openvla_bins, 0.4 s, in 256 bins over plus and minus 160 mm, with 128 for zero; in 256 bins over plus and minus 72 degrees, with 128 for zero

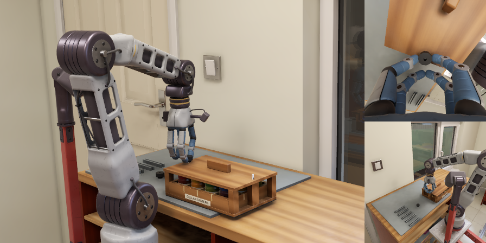R 0 102 1774, 5 97 22, -38 22 -90, 24, tips 18 -20 147, 18 20 147, -18 7 143, -18 -8 143. Base. Camera 601, -5 -97 -22

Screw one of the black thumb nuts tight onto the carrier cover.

127 128 126 127 108 123 57 128 124 128 128 132 129 128 131 129 128 125 128 128 128 128
